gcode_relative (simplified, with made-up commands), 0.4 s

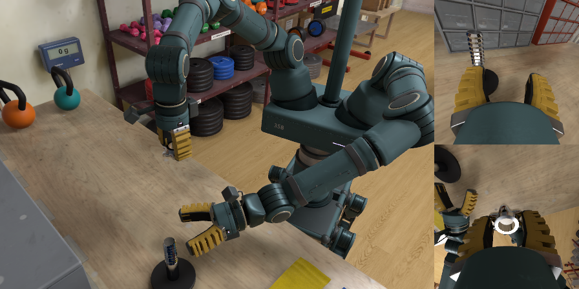R 663 -197 186, 0 0 -100, -43 -90 0, 47. L 768 -96 69, 70 -69 -17, -71 -71 0, 64. Camera 1149 197 647, -70 -41 -59, -51 86 1

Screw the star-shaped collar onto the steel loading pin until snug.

T1 G91 G1 X0.6 Y14.7 Z-7.0 A0.0 B0.0 C12.9 S37.6
T2 G91 G1 X50.9 Y20.6 Z-12.6 A0.0 B0.0 C0.0 S63.0
